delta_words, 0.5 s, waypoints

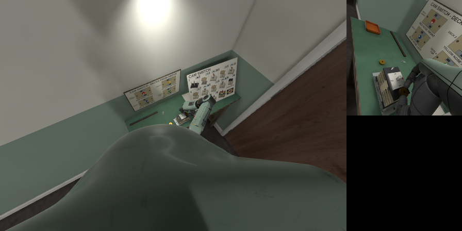R 112 894 471, -2 100 0, -94 -2 35, 11, tips 22 34 128, 24 76 130, 8 53 82, -14 50 73. Camera 965, 0 89 45, 100 0 0

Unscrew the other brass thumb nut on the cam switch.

R right 2 up 2 near 2 cw 44 open 2t500500500i499504500m500500505r500499504
